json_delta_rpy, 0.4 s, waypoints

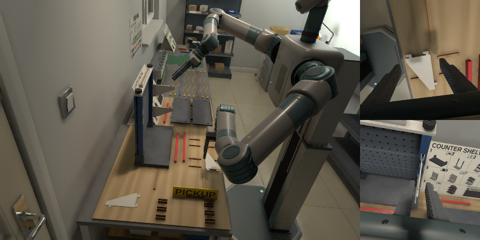R 616 -168 372, 65 0 -76, 1 -100 1, 24. L 376 146 96, 3 -3 -100, 100 -1 4, 88. Base. Camera 550 1064 861, 1 -85 -53, -100 -6 7

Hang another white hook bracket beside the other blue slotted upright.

{"right": {"position": {"x": 0.1, "y": -0.1, "z": -0.1}}, "left": {"position": {"x": -2.5, "y": 3.6, "z": -70.9}, "rotation": {"roll": 2.0, "pitch": 2.0, "yaw": 1.6}}, "base": {"forward": 0.1, "left": 0.0, "turn_left": 0.0}}
